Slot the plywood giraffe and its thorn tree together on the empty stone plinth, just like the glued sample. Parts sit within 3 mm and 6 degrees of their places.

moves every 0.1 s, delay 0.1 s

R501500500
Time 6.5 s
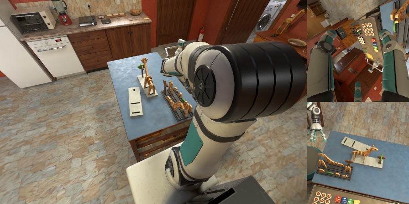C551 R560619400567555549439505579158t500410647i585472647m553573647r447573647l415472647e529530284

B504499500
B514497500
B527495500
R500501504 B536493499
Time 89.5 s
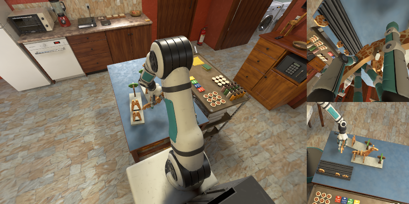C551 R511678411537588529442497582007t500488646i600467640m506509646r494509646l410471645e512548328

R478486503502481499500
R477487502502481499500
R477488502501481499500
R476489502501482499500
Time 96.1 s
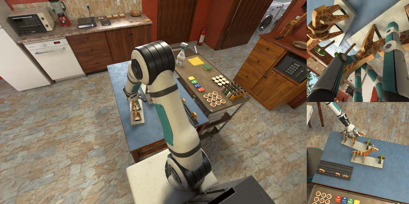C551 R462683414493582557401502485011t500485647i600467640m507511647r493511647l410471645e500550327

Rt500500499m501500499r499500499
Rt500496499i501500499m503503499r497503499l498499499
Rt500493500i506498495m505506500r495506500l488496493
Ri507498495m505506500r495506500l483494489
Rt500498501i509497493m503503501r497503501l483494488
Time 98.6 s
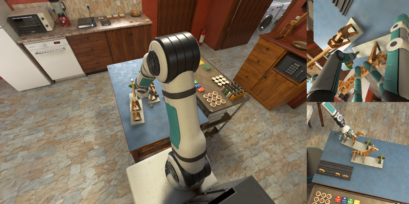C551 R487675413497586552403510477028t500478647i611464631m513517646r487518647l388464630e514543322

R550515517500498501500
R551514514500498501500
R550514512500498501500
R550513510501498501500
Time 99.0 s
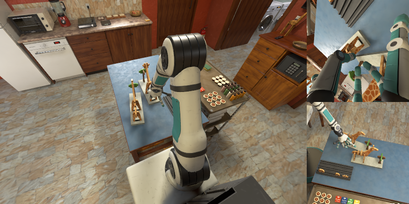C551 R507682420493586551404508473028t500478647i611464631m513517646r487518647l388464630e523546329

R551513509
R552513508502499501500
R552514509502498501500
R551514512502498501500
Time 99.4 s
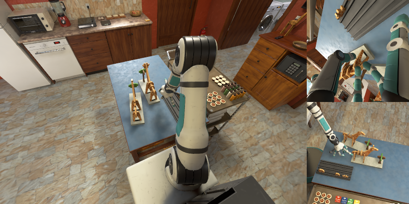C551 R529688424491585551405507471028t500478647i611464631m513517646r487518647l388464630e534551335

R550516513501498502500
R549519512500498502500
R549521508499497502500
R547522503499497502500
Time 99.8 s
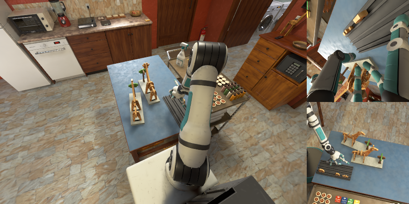C551 R549696429486585551406505467028t500478647i611464631m513517646r487518647l388464630e547560342

R545522498498498502500
R538521496497499501500
R527518496497499501500
R515514497
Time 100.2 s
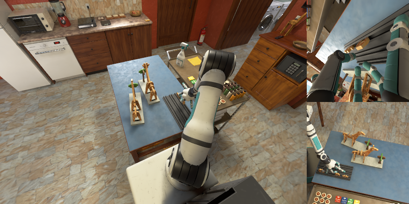C551 R565705429482586548407501464028t500478647i611464631m513517646r487518647l388464630e556567345

R506508498
R501504499
hold
hold
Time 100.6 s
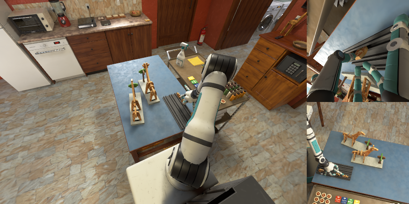C551 R570710429482586547407500464028t500478647i611464631m513517646r487518647l388464630e559571347

hold
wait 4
R498498499
hold
R498499498
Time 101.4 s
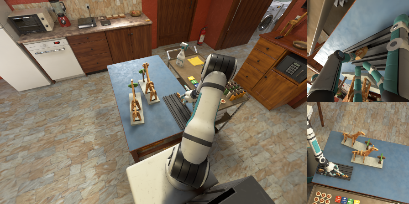C551 R569709429482586547407500464028t500478647i611464631m513517646r487518647l388464630e559571347

hold
hold
R499507501
R498516503
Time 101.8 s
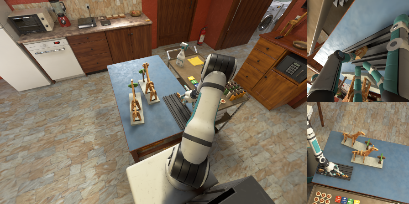C551 R569710429482586547407500464028t500478647i611464631m513517646r487518647l388464630e559570347

R498517503
R499510501500500500500
R499505500
hold
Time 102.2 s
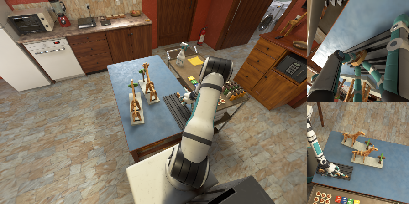C551 R568716430482587547407500463028t500478647i611464631m513517646r487518647l388464630e559576350

R500501499
hold
R500499499t500504500i502500498m498498500r502497500l499500499
Rt500506500m497497500r503496500
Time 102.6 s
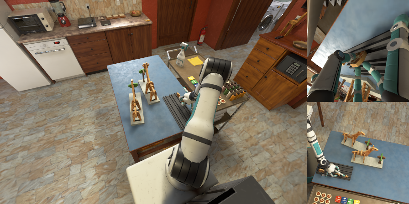C551 R568717430482587547407500464027t500478647i611464631m513517646r487518647l388464630e559576350

Rm497497500r503496500
Rt500506500i502499498m497496500r503496500
Rt500506500m497496500r503496500
Rt500506500m497496500r503496500
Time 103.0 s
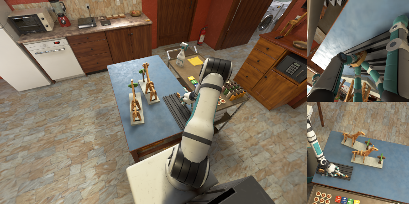C551 R568717430482587547407500464017t500485647i611464631m510514647r490514647l389464631e559576350

Rt500506500m497496500r504495500
Rt500507496m497495497r504495497
Rt500519486i499500501m491486489r510485488l501500500
Rt500530475i496501504m485478480r515477479l503501503
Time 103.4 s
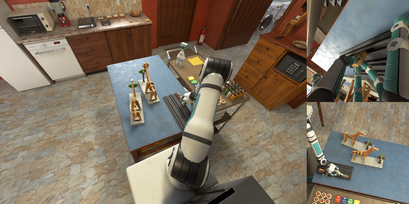C551 R568717430482587547407500464010t500488647i611464631m507511646r493511647l390464632e559576350

R499497499t500532473i493502506m484476479r516476478l506502505
R499492499i493503506r515476479l506502504
R500488498t500531475i494502505m486477481l505502504
R500487498i494502504r514476480l506502504
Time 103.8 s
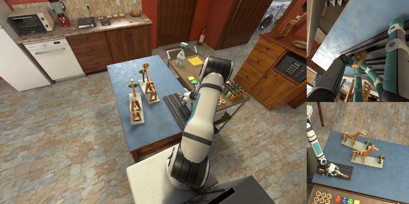C551 R568715430482587547407500464008t500490646i605466636m506511645r494511646l397466637e559575350

R500488499i495501503l506502504
R499491499
R499494499i495502503l505501503
Ri494502504r513475480l504501502
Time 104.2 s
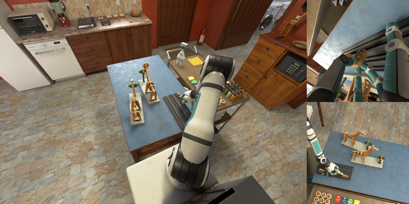C551 R568711430482587547407500464008t500490646i599467640m506511645r494511646l403468641e558572348

hold
Ri496502502m487476481l503501501
Ri498501501l503501502
Rl504501502
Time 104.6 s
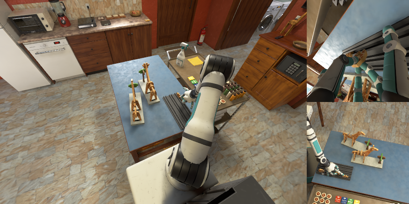C551 R568711430482587547407500464008t500490646i593470644m506511645r494511646l407470644e558572348

Ri498501501
hold
hold
R499496500500501500500i498500501m488476481r512474479l501501500
R496491501500502500500
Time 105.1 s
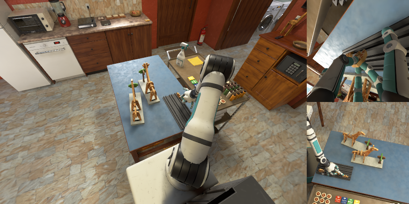C551 R568710430482587547407500464008t500489646i591471645m506511645r494511646l411471645e558572348

R489484505501505500500
R482478508502509499500
R473471511502513499500
R467468510502516500500
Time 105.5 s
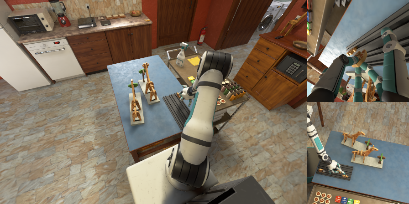C551 R561702434488586550403501476008t500489646i590471645m506511645r494511646l411471645e551565346

R464467507502517501500
R464468503502517501500
R464468499502517501500
R464470494502518502500m489475481r511474479
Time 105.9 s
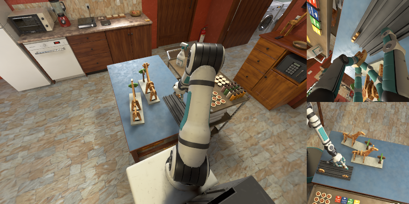C551 R547688437501584554400500501008t500489646i590471645m506511645r494511646l411471645e538555340

R465471489502518503500
R465473485502517503500
R466474481501517503500
R467476478501517503500
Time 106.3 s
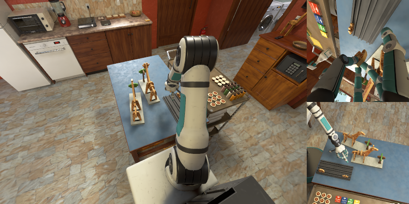C551 R532676431512583555404496527008t500489646i590471645m506511645r494510646l411471645e528547330

R468480478501517503500
R469484480501517503500
R469489485500517503500
R468493489500517502500
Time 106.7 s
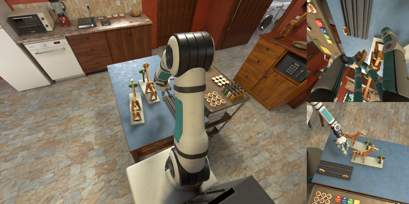C551 R520670424521583552413492548008t500489646i590471645m506511645r494510646l411471645e522543324

R466495491500518502500
R465496489500518502500m490475481r510474480
R464497485500517501500
R463497481500517501500
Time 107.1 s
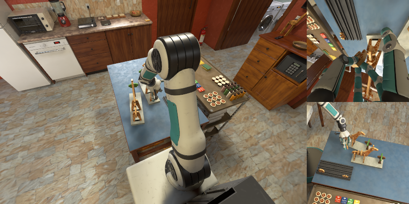C551 R504668418533583545431489571008t500489646i590471645m507510645r494510646l411471645e512544323

R462497478500518501500
R461498476500518501500
R462500476499517501500
R463502478497517500500
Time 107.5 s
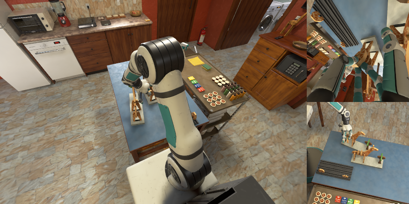C551 R487667408542584535452488587008t500489646i590471645m507510645r494510646l411471645e502547322

R464505480496517500500
R463507481495517501500
R464508480494515501500m491475482r509473480
R467509480494513501500
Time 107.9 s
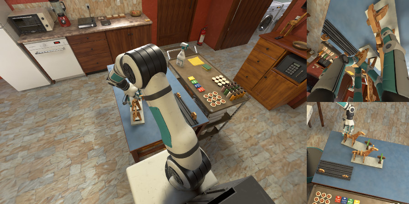C551 R472670399549585518474495596008t500489646i590471645m507510645r493510646l411471645e492554325

R475509483495510500500
R484508488497507500500
R493507494
R499504498499501501500
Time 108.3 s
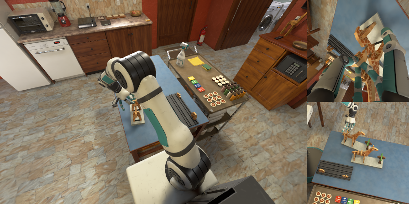C551 R464674394550586508485499599008t500489646i590471645m507510645r493510646l411471645e488559327

R502501499
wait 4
Rt500531474m492475482r508473480
hold
R503500500
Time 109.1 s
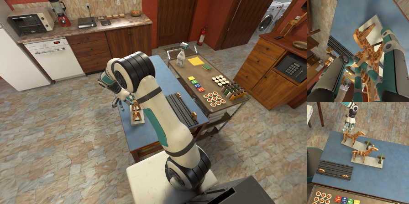C551 R463675394550586508485500599008t500489646i590471645m507510645r493510646l411471645e487559328

hold
R503499500
hold
hold
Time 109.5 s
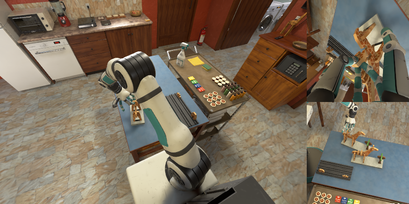C551 R464675394550586508485500599008t500489646i590471645m507510645r493510646l411471645e487559328

Rm493475483r507473481
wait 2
R501499500499500500500
R502499500498500500500
R502500500497500500500
R502502500
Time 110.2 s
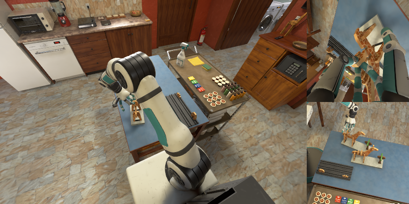C551 R464675394550586506485502599008t500489646i590471645m507510645r493510646l411471645e487560328

R501504500
R501505500
R501505500
R502505500
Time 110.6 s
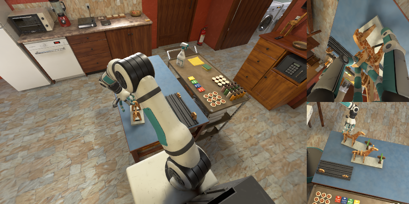C551 R464677394550586505485503599008t500489646i590471645m507510645r493510646l411471645e486561329

R502504499m494475483
R502504499
R502505499
R501505500
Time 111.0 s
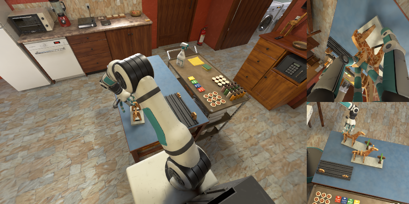C551 R464680394550586505485503599008t500489646i590471645m507510645r493510646l411471645e486562330

R501505500
R501504500
R502504499
R502504499
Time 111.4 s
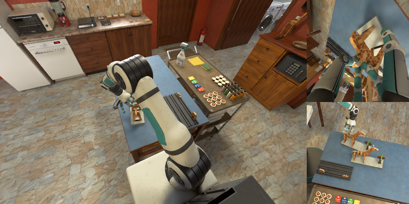C551 R464682394550586505485503599008t500489646i590471645m507510645r493510646l411471645e485564331

R502505499m495475484r506473482
R501505499
R501505499
R501505500
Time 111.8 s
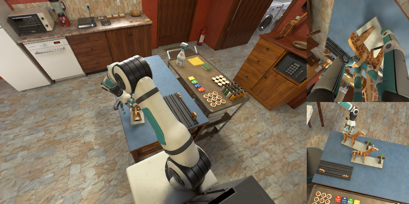C551 R464684394550586505485503599008t500489646i590471645m507510645r493510646l411471645e484565332

R502503500
hold
hold
R501499499
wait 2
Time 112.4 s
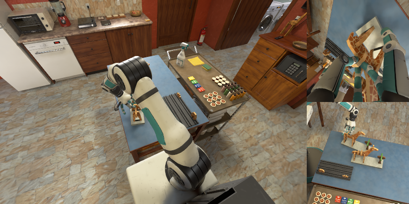C551 R464685394550586505485503599008t500489646i590471645m507510645r493510646l411471645e484565332

hold
Rt500518488m495488493r505487492
Rt500499500m500499500r500499500
Rm501500500r499500500
Rm501501500r499501500
Rt500501499
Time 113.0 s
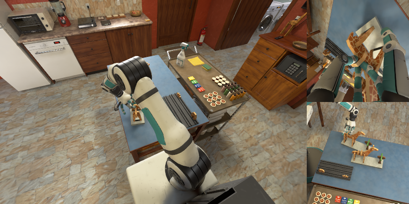C551 R464685394550586505485503599011t500486647i590471645m507511646r492511646l411471645e484565332

Rt500500499m501501499r499501499
Rt500499499m502501499r499501499
Rr498501499
Rr499501500
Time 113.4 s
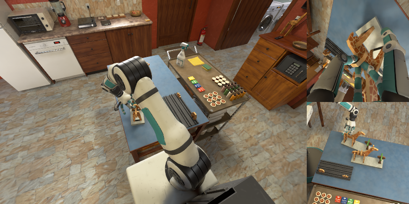C551 R464685394550586505485503599014t500485646i590471645m509513645r491513645l411471645e484565332

hold
Rt500499500i508498496m500500501r500500501l492497496
Ri513496492r500500501l487496493
Rt500498501i516495489l487496492
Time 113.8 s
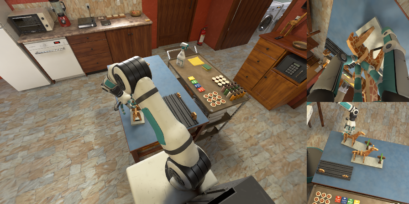C551 R464685394550586505485503599016t500485646i593470644m509513645r491513646l408470644e484565332

R501498499i514495489m500501501r499500501l487496491
R501495499i511496491l489496492
R502489499501500500500i507498494l492497494
R504483500502501500500l494498495
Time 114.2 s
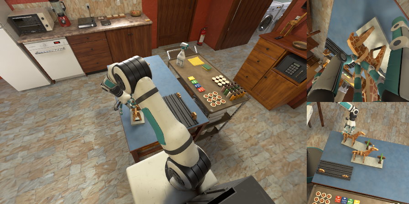C551 R464684394550586505485503599018t500483647i610464631m510514646r490513647l391465632e485564331

R512480500504502501500i502499498
R524479501508504503500
R536480500511506504500t500497499m502502500r499503499
R546482497514507506500t500494499m504505500r497506499
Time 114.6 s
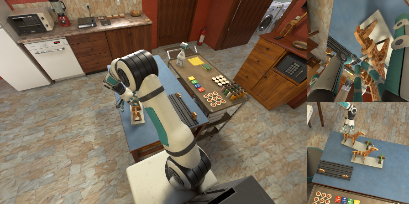C551 R471676395548587511489494599018t500483647i612463629m510514646r490513647l388464630e489558328

R552486494515508507500t500494500i501500500m504505500r496506500
R553490490514508508500
R551495491512509510500
R550501495510509511500t500499500
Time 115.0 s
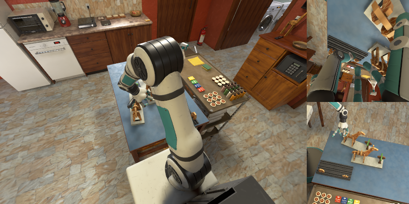C551 R491672392540589523503473596030t500477647i613463629m513519646r486519647l388464630e503544319

R551507502509510511500
R552511507508511512500
R551512508507511513500
R551512505507511513500
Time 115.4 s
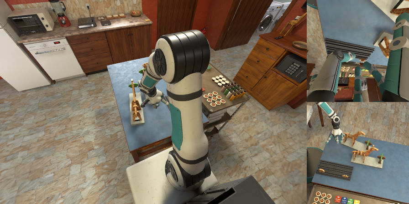C551 R514676394526592530526463589032t500476647i613463629m514519646r486519647l388464630e518539315

R549511501507511513500
R547509497507511513500
R544508494507511513500
R541507492507512513500
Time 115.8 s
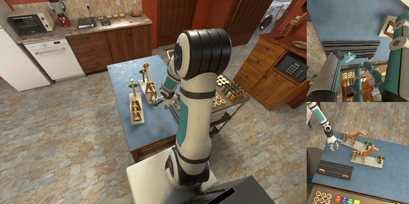C551 R533681394513592536547462580032t500476647i613463629m514519646r486519647l388464630e528538315

R540507495507512512500
R541508500507512512500
R544512504506511512500
R547515508506512513500
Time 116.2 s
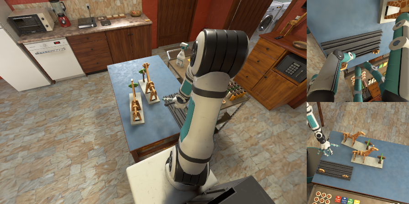C551 R548684394504590542565465568032t500476647i613463629m514519646r486519647l388464630e536539317

R548517506505512514500
R548518502504512514500
R546519496503511514500
R543519491503511514500
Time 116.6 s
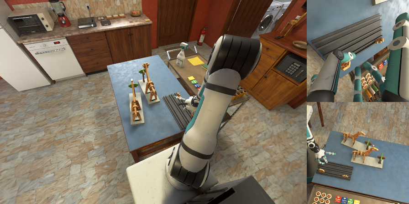C551 R570693395492587549583479552032t500476647i613463629m514519646r486519647l388464630e554547325

R538519487502510514500
R533518484502509514500
R526517485501508512500
R518515488501506509500
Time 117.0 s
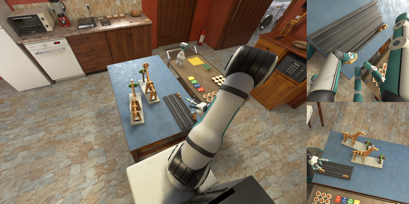C551 R582700390482583552591494540032t500476647i613463629m514519646r486519647l388464630e566554326

R509511493501503505500
R503507498500501502500
R500504499
hold
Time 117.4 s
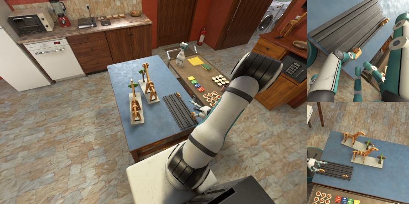C551 R586705388479582553593500537032t500476647i613463629m514519646r486519647l388464630e574559327

hold
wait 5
R498499500
hold
R498499499
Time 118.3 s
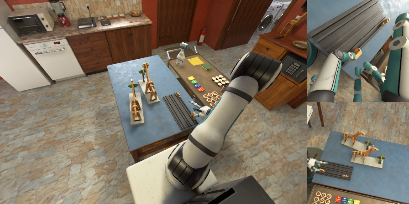C551 R586705389479582553593500537032t500476647i613463629m514519646r486519647l388464630e574559327

hold
hold
R498510502
R497519505
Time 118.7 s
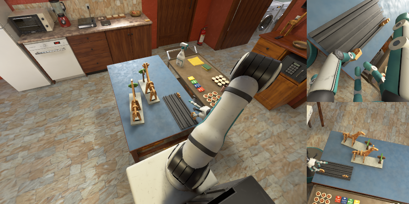C551 R586707389479582553593500537032t500476647i613463629m514519646r486519647l388464630e574560328

R496519505
R497513503
R498507501
R499503500
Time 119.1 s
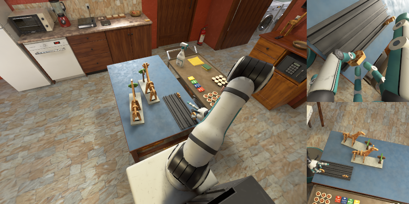C551 R584713390479582553593500537032t500476647i613463629m514519646r486519647l388464630e576565332

hold
hold
Rt500502500m499499500r501499500
Rt500505500m497496500r503496500
hold
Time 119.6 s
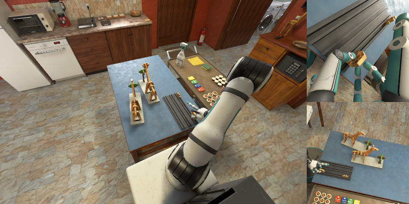C551 R584713391479582553593500537029t500478647i613463629m513518647r487518647l388464630e576566332

Rt500505500m497496500r503496500
Rt500505500m497496500r503496500
Rt500505500m497496500r503496500
Rt500505500m497496500r503495500
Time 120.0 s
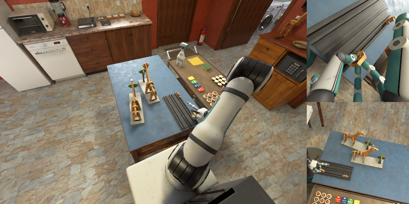C551 R584713391479582553593500537018t500483647i613463629m510514647r490514647l388464630e576566332

Rt500505500m497495500r504495500
Rt500503500m497495500r504495500
Rt500506496i499500501m497495496r504495496
Rt500519487i497501503m490486488r510485488l504501503
